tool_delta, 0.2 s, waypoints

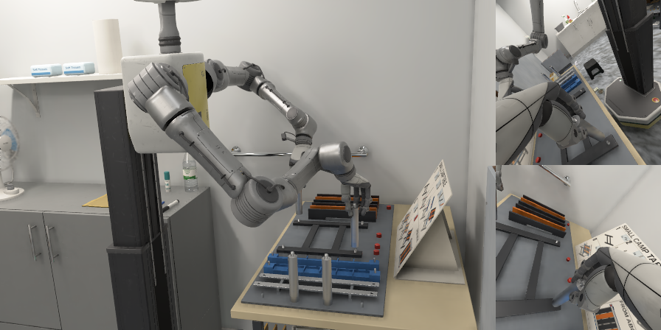R 304 528 1504, 0 100 0, 73 1 68, 16, tips 16 35 134, 25 66 135, 6 67 135, -11 61 131. L 154 511 1805, 0 100 0, 30 0 95, 16, tips 16 -34 134, 25 -64 135, 7 -68 135, -11 -61 132. Base. Camera 687, -1 23 97, 100 6 0

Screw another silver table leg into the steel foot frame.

R500500500500500500485t502528489i497482493m500490496r500500500 L506515513499501500485t500474490i497515494m500510496r500500500 B500500500
